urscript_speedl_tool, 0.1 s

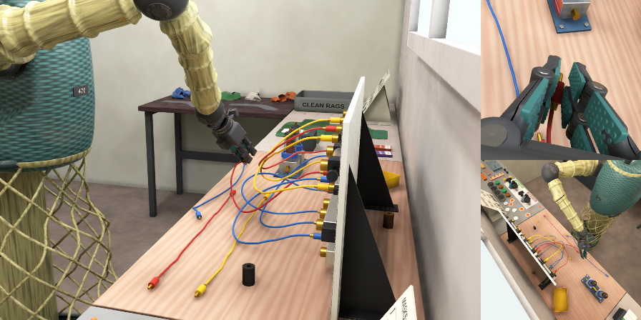R 24 406 1523, 48 70 52, 73 0 -68, 13. Camera 527, 0 27 96, 100 0 0

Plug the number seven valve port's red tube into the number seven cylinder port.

speedl(in_tool([-0.031, -0.038, -0.229, -0.38, 0.02, 0.37]), a=5)
rq_move(255)
